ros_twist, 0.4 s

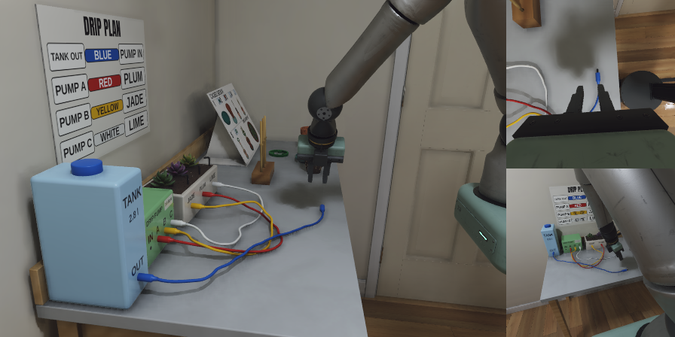R 473 -90 108, 1 -42 -91, -100 -1 0, 26. Base. Camera 498 887 435, 14 -94 -30, -99 -15 2

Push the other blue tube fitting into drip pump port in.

twist: {linear: {x: -0.047, y: -0.079, z: -0.018}, angular: {x: 0.00, y: 0.00, z: -0.02}}
gripper: {position: 0.026}
cmd_vel: {linear: {x: 0.000, y: 0.000}, angular: {z: 0.000}}
